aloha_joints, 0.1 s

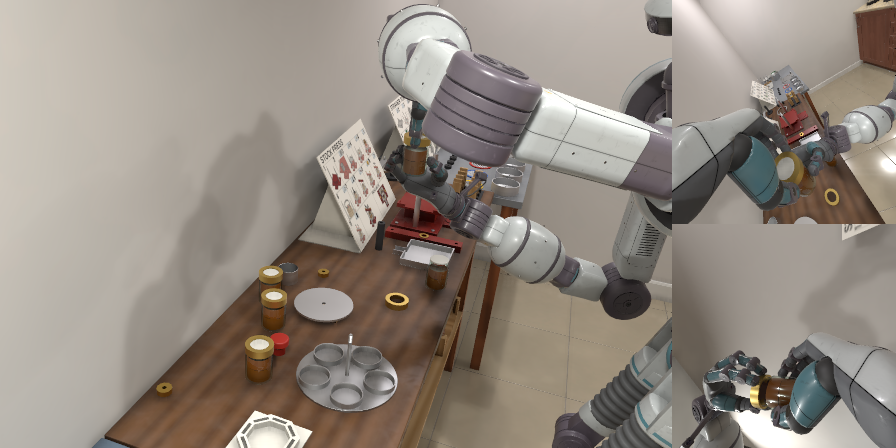R joints 12 7 -15 124 125 -19 13, 552 -7 396, 6 71 70, 100 -9 0, 48, tips 20 24 153, 34 92 154, 8 93 154. L joints 128 44 -98 115 119 -55 -19, 556 0 455, -1 -1 -100, -8 100 -1, 49, tips 24 -22 153, 35 -92 155, 8 -91 154. Torso joints 524. Base. Camera 307 1305 862, 27 -86 -43, -94 -33 7
[2.228, 0.774, -1.704, 2.006, 2.070, -0.953, -0.335, 0.41, 0.024, -0.022, 0.153, 0.035, -0.092, 0.155, 0.008, -0.091, 0.154, 0.201, 0.125, -0.254, 2.156, 2.178, -0.326, 0.221, 0.40, 0.020, 0.024, 0.153, 0.034, 0.092, 0.154, 0.008, 0.093, 0.154, 0.524, 0.000, 0.000, 0.000]

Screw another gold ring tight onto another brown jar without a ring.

[2.131, 0.709, -1.607, 1.881, 2.255, -1.154, -0.761, 0.29, 0.025, -0.058, 0.144, 0.032, -0.074, 0.151, 0.008, -0.074, 0.149, 0.203, 0.128, -0.253, 2.157, 2.181, -0.331, 0.223, 0.28, 0.024, 0.058, 0.143, 0.032, 0.073, 0.150, 0.008, 0.074, 0.148, 0.523, 0.000, 0.000, 0.000]
